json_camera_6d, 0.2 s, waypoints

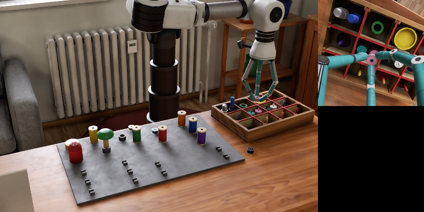R 332 -29 1355, 0 89 46, 94 -15 29, 16, tips 0 -13 199, 14 8 199, -12 7 199. Base. Camera 1534, -1 -89 -46
{"arm": {"position": [0.332, -0.029, 1.355], "rotation": [-0.330, -0.439, 0.836, 0.944, -0.153, 0.293], "gripper": 0.016, "thumb": [0.000, -0.013, 0.199], "index": [0.014, 0.008, 0.199], "middle": [-0.012, 0.007, 0.199]}, "base": [0.000, 0.000, 0.000]}

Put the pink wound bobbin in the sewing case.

{"arm": {"position": [0.342, -0.012, 1.364], "rotation": [-0.342, -0.435, 0.833, 0.940, -0.165, 0.300], "gripper": 0.001, "thumb": [0.000, -0.005, 0.196], "index": [0.003, 0.001, 0.195], "middle": [-0.001, 0.001, 0.195]}, "base": [0.000, 0.000, 0.000]}
